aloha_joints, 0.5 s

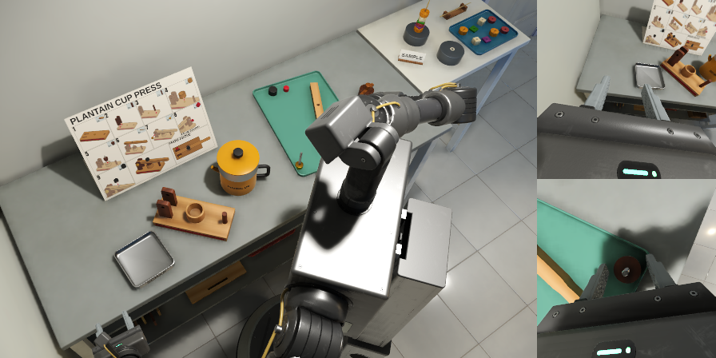R joints 111 141 -146 122 -53 -60 -14, 24 -592 46, -9 -42 -91, -98 22 -1, 64. L joints 17 62 -29 121 -34 -13 -115, 512 269 233, 62 -61 -50, -71 -71 -1, 54. Torso joints 888. Base. Camera 119 506 1435, 10 -52 -85, -96 -27 5
[0.300, 1.081, -0.505, 2.115, -0.595, -0.224, -2.007, 0.49, 1.934, 2.460, -2.545, 2.128, -0.926, -1.044, -0.236, 0.58, 0.888, 0.000, 0.000, 0.000]

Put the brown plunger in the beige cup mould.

[0.300, 1.081, -0.505, 2.115, -0.596, -0.224, -2.007, 0.49, 1.934, 2.461, -2.545, 2.128, -0.925, -1.044, -0.237, 0.28, 0.888, 0.000, 0.000, 0.000]
